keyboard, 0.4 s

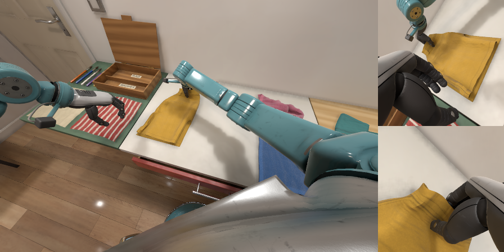R -7 486 552, -2 100 -4, 30 5 95, 1, tips 16 43 122, 20 60 125, 3 57 124. L -268 352 277, 0 100 0, -71 0 -70, 39, tips 15 -20 124, 21 -74 125, 4 -74 125. Base. Head -20 55. Camera 616, 0 82 57, 100 0 0

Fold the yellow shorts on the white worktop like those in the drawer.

R> a4 r34 s16 i2 l1 x1 thumb -1 1 -1 middle -1 -1 -1
